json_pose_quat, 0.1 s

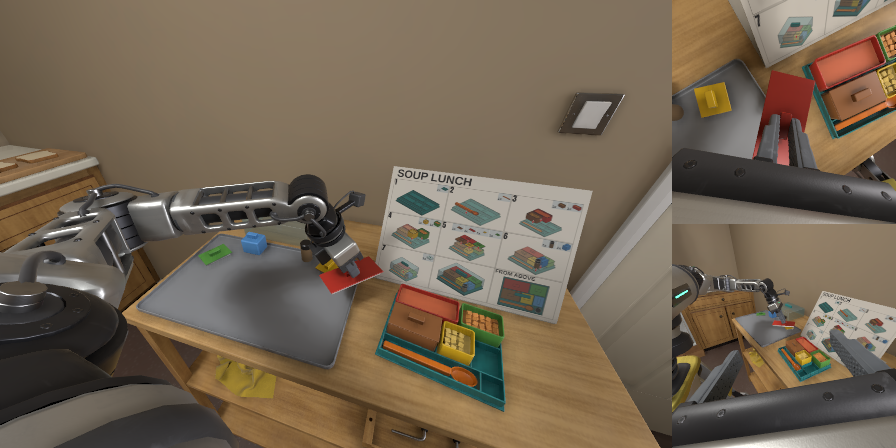R 302 -267 1147, 26 95 -15, 95 -23 21, 110. L 441 263 926, 38 -17 -91, -41 -91 0, 13. Base. Head 37 34. Camera 111 53 1304, 66 50 -56, 60 -80 0
{"right": {"position": [0.302, -0.267, 1.147], "rotation": [0.338, -0.550, -0.522, -0.557], "gripper": 0.110}, "left": {"position": [0.441, 0.263, 0.926], "rotation": [0.046, 0.955, -0.205, 0.208], "gripper": 0.013}, "base": [0.000, 0.000, 0.000], "head": [0.647, 0.595]}

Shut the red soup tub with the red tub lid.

{"right": {"position": [0.303, -0.267, 1.147]}, "left": {"position": [0.464, 0.221, 0.927], "rotation": [0.078, 0.911, -0.352, 0.198], "gripper": 0.000}, "head": [0.645, 0.595]}
